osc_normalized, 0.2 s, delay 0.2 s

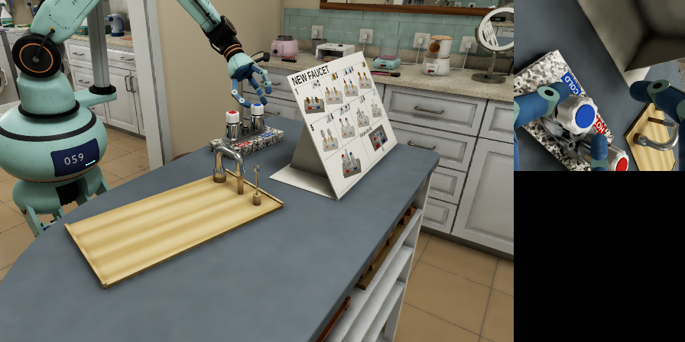R 453 391 977, 72 -14 -68, 26 -86 45, 64, tips 0 -39 147, 35 20 147, -35 20 147. Camera 1140 -494 1292, -55 70 -45, 79 62 0

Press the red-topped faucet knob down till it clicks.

[-0.003, -0.037, 0.051, -0.008, 0.039, 0.028, 0.31, 0.000, 0.020, 0.000, -0.018, -0.013, 0.000, 0.014, -0.007, 0.000]
